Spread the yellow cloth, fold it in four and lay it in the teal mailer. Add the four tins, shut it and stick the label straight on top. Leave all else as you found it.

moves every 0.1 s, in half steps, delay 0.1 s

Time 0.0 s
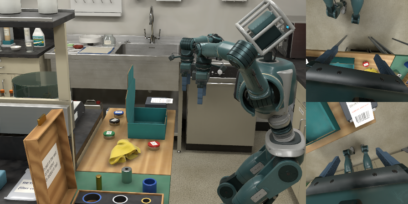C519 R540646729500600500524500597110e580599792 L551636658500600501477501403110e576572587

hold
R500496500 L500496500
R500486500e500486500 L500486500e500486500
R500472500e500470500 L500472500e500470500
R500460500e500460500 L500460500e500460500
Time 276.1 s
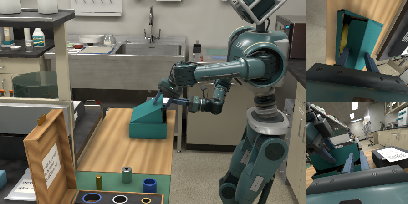C519 R522656712401490512512503599018e594656778 L504657689450587502413450502047e529597614

hold
R501502502504500499512
R503504510520496498500 L502508499499500504500
R508508518540494494500 L504516499499500511500
R513514534560494492500 L504520499498500515500
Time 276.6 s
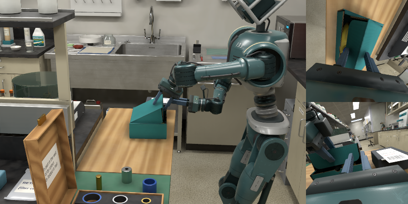C519 R522657713401490510511497599027e594655780 L505657689449586502414449502047e529598614

R517520547575494491500e510452566 L504520499500500515500
R520524559581494490500e513444567 L504518499500500513500
R522526564581498490500e519444561 L504516499500500508500e500504508
R523526568581502491500e520448552 L504512499497500484500
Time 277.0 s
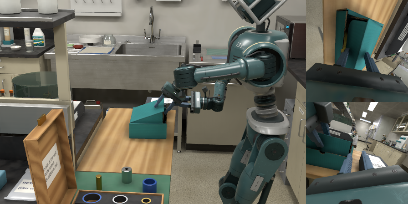C519 R526661723400494501504446584030e597645793 L506661689440580502420440502047e529600615

R524524570581504491500e520452544 L506506498496500459511
R519524567581508490500e519460534 L510502499496500455500
R510522560577510491500e513470523 L513504500498500459513
R500518546563508493500e504480513 L513506500499500463500
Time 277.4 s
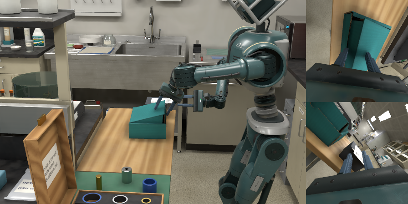C519 R531666738400501501500407536030e602634804 L507663689458591500409458503056e529599615

R489512531546506494500 L511508501499500463500
R490506514526504496500 L507508502499500465500
L504510501501500468497
R500500500 L504512501500500473500
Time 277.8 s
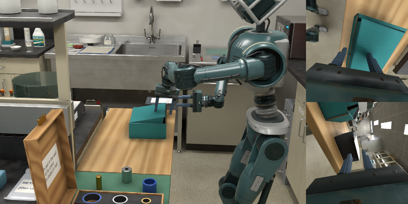C519 R530669745400504506496400500030e602631806 L509664689485599500401485502060e529600615

L502516499498500480500
L502518499499500490500
L500516500
L500512500
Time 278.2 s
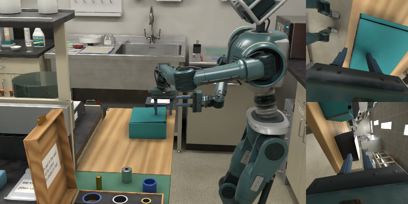C519 R530669745400504507496400500030e602631806 L510667689500600499400500502058e530603617

L500510500
hold
L500500500
L498480501
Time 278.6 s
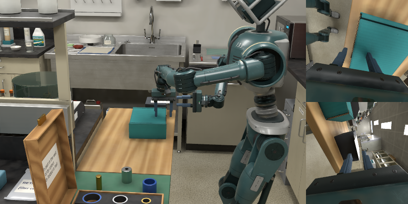C519 R530669745400504507496400500030e602631805 L510668689500600500400500502057e530604617

L494460500500492500482
L478458503500466500500
L462468506500440500500e496480514
L452478507498424501500
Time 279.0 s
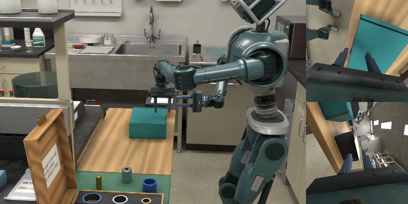C519 R530669745400503507497400500030e602631805 L508662689500600500400500491048e529601617

L447482506498416501500
L447484506500412500500
L446486508501412502500
L446488508499412503500
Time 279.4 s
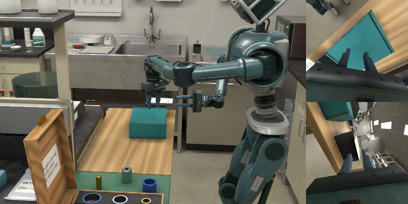C519 R530669745400504507496400500030e602631806 L497657690501600499425500434040e529599623

L447486506499414503500e499486536
L451486505501422502500
L459488504500434500500
L478494503500462500500
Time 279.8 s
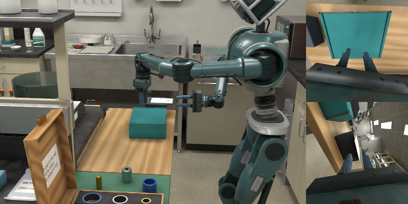C519 R530669745400504507496400500030e602632806 L485654692500600499480500402040e529597631

L492498502501488502500
hold
hold
hold
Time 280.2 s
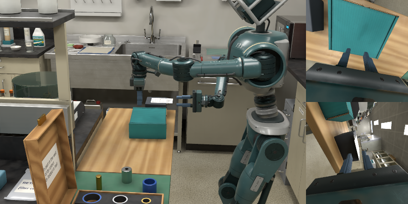C519 R530669745400504507497400500030e602631806 L482653692500600500497500400040e529597633

hold
hold
L501502502
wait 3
R482498502
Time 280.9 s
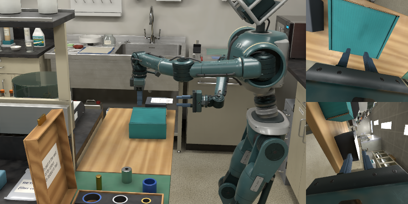C519 R530669745400504507496400500030e602631806 L482654692500600500497500400040e529597634

R461496502
R457496503
R463500503
R480500502
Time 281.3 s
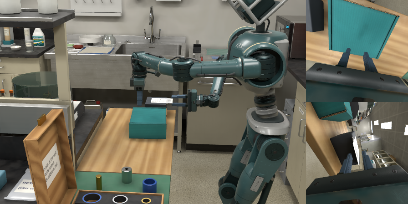C519 R522669746400503507497400500030e600632805 L482654692500600500497500400040e529597634

R494500500
hold
R500500500500500500470
hold
hold
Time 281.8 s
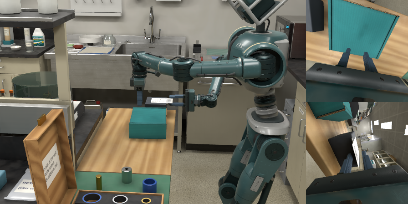C519 R520669746400503507497400500026e598632805 L482654692500600500497500400040e529597634

hold
hold
hold
R500498500
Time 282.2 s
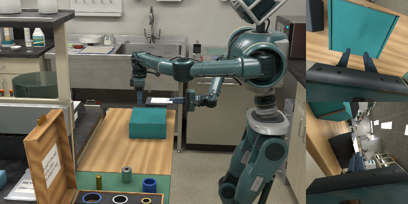C519 R520669746400503507497400500000e598632805 L482654692500600500497500400040e529597634

R504482499
R506464500
R510456499
R508452500
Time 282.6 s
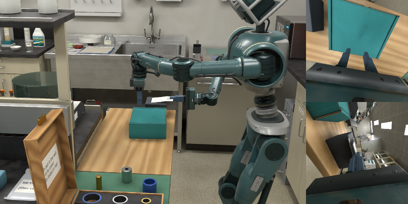C519 R521665746400504507496400500000e599630806 L482654692500600500497500400040e529597634

R510452499
R510456499e499476511
R506474498
hold
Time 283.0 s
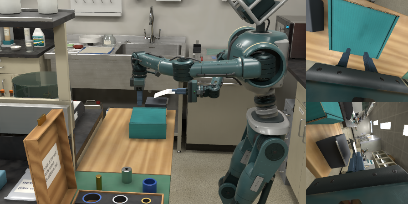C519 R523655745400504507496400500000e600625809 L482654692500600500497500400040e529597634

hold
hold
R486500461
R469502422500498500500
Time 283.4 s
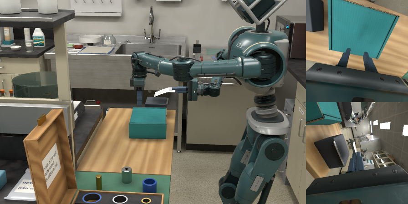C519 R523654745400504507496400500000e600625809 L482654692500600500497500400040e529597634

R461502403 L499500498
R461502401499498498500
R461500401e440556422
R461502401499496498500e439546418
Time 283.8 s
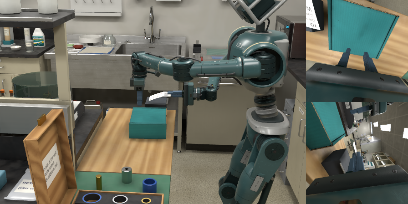C519 R516654726400504506496400500000e589640795 L482654692500600500497500400040e529597633

R462502399e446540414
R463502403e452534412
R466504410499498498500
R469510422501496497500
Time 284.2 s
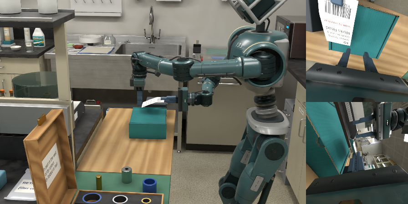C519 R507654704400505504495400500000e576649776 L482654692500600500497500400040e529597633

R480516450501496496500
R493526479498498494500 L501504502
R499532496498500492500 L503524501
R500532500500500492500 L504546501
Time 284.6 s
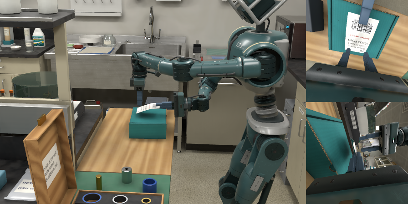C519 R503658692400507502493400500000e573652765 L482654692500600500497500400040e529597634

R502530499500500494500 L504552501
R504528501500500494500 L504548501
R504518501 L503536501
L500526500
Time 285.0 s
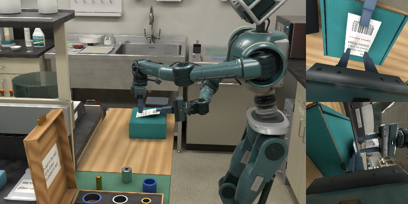C519 R503665692401513502487401500000e574654764 L483664692500600500497500400040e529603634

L499514498
hold
hold
hold
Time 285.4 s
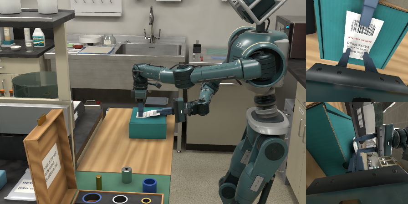C519 R503665692401513502487401500000e575654764 L483668692500600500497500400040e530605634

hold
hold
L500502500
L500504500
L500508500
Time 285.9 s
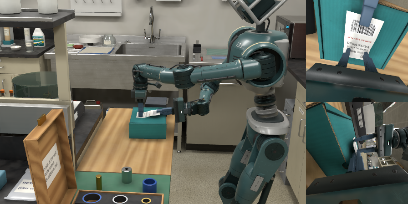C519 R503665692401513502487401500000e575654764 L483668692500600500497500400039e530605634

hold
hold
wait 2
R500500500501500497510
R500500500501500497509
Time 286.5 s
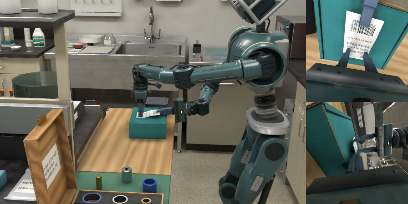C519 R503665692401513502487401501000e575654764 L483668692500600500497500400039e530605634

R498500501500500500500
hold
hold
hold
R504500501
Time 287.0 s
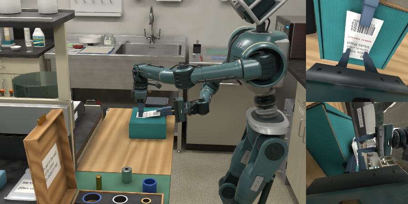C519 R503665692401514502486401500008e575654764 L483668692500600500497500400039e530605634

R516498499e501498504
R533496498e506502506 L503502501
R547494498 L508490500
R563492499 L525482500
